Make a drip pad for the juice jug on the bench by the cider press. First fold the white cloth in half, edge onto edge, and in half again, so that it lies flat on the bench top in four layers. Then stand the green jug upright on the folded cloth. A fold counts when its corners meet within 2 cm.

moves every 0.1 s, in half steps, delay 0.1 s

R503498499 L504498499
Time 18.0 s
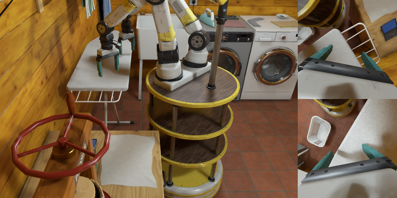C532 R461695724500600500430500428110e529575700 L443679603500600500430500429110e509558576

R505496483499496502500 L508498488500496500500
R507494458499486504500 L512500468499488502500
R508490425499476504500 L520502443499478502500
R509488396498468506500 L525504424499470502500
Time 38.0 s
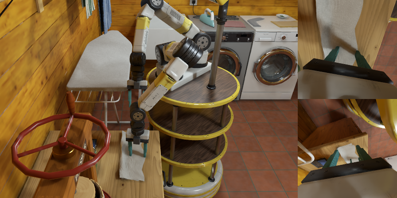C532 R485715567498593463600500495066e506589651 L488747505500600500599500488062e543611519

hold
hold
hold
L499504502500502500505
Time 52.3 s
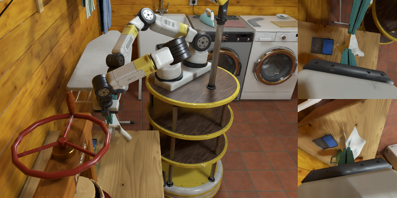C532 R455703535496586450600500491002e495610641 L454704517503594534600500492002e531609519

hold
hold
hold
hold
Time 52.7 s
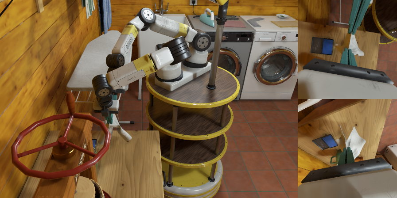C532 R455703535496586450600500491002e495610641 L454704517503594534600500492002e531609519

hold
hold
hold
hold
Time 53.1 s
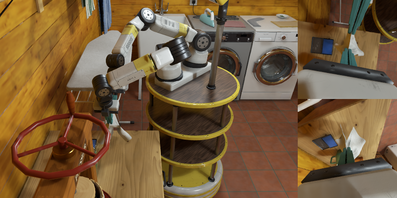C532 R455703535496586450600500491002e495610641 L454704517503594534600500492002e531609519

hold
hold
hold
hold
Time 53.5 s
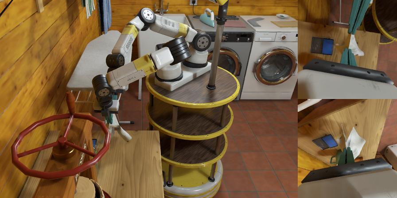C532 R455703535496586450600500491002e495610641 L454704517503594534600500492002e531609519

hold
hold
hold
hold
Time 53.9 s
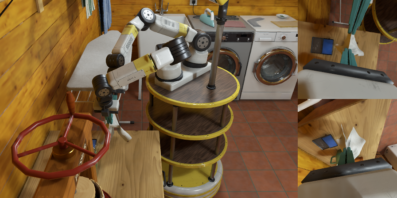C532 R455703535496586450600500491002e495610641 L454704517503594534600500492002e531609519

hold
hold
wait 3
R524498497 L526504496
R549496492 L554512494
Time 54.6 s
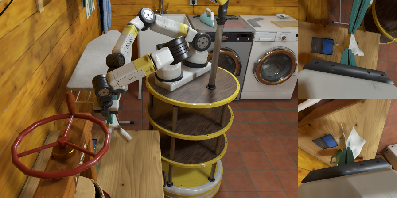C532 R457703535496586450600500491002e496609641 L456704517503594534600500492002e533609519

R564494488 L572516491
R571496486 L578518491
R576496486 L580518491e559506506
R575494488 L583520490
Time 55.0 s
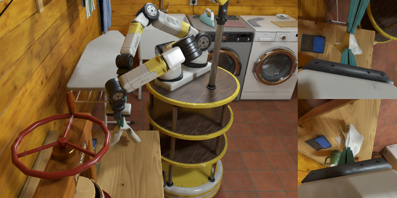C532 R469703532495587450600500491002e500603639 L470707515503594534600500492002e542608520

R575494487 L581524489
R573498487 L576526490
R562502488 L561532492
R549508490 L546538493
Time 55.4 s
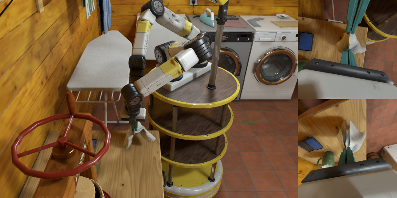C532 R487704528496587450600500492002e508594632 L487713513502594535600501492002e557610523

R536518490 L533544495
R528524492 L525550495
R521526494 L520550496
R515522492 L516546496
